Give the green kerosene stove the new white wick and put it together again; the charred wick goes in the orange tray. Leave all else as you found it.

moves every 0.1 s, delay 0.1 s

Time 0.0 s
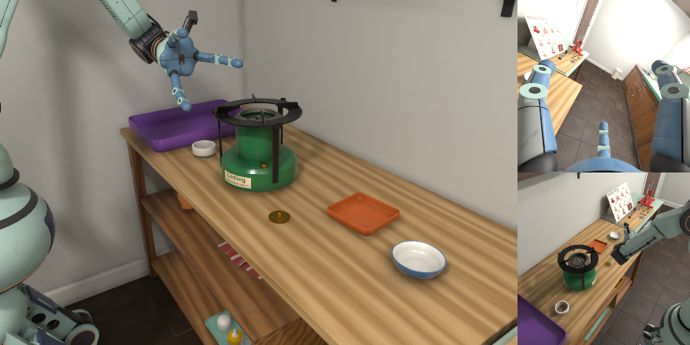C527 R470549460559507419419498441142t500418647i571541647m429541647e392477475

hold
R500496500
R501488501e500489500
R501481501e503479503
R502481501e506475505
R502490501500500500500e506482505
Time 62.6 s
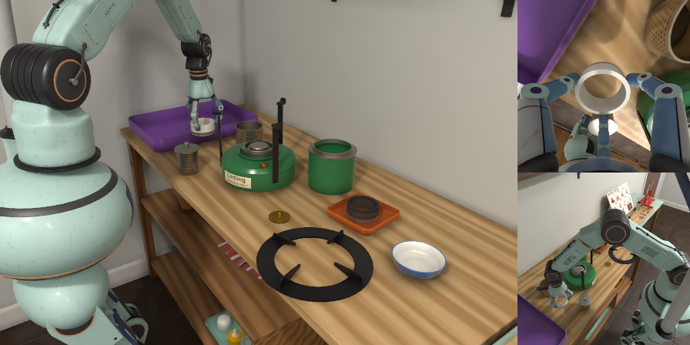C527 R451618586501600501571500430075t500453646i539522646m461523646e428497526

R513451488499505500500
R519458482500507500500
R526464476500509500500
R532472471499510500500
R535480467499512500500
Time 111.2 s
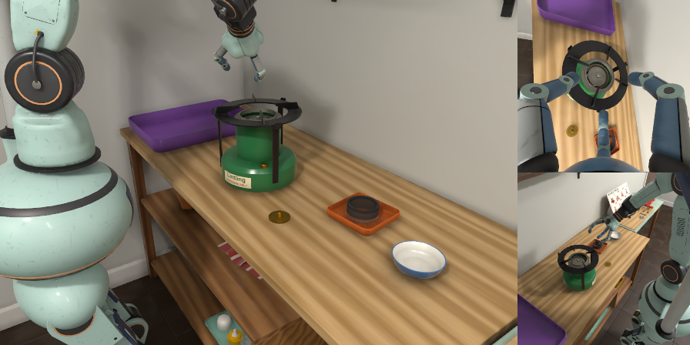C527 R490558517504568573599490505080t500452647i541524646m458524646e422460462

done
